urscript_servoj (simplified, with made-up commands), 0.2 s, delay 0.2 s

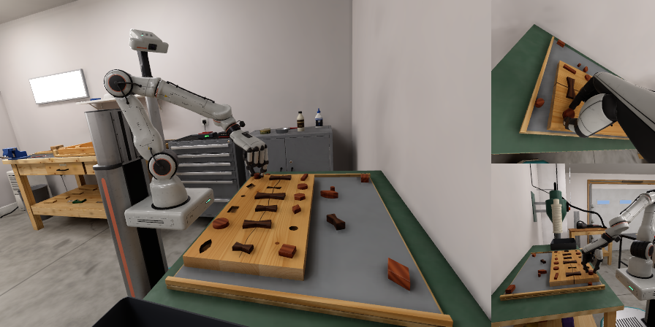R joints -28 -23 142 -57 49 63, 445 99 67, 3 -2 -100, 94 -34 3, 11, tips 22 43 177, 22 88 179, 10 64 89, -15 61 79, -31 59 73. Torso joints 394. Base. Camera 727 -876 369, -31 92 -25, 95 29 -10
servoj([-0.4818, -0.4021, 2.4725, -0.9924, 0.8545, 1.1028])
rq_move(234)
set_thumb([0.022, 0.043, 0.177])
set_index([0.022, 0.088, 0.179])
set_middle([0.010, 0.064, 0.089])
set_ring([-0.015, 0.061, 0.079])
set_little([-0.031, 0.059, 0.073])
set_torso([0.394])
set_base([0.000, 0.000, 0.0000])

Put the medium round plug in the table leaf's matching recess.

servoj([-0.4812, -0.3946, 2.4801, -0.9997, 0.8414, 1.1210])
rq_move(255)
set_thumb([0.022, 0.055, 0.173])
set_index([0.024, 0.075, 0.175])
set_middle([0.009, 0.064, 0.089])
set_ring([-0.014, 0.060, 0.080])
set_little([-0.030, 0.059, 0.073])
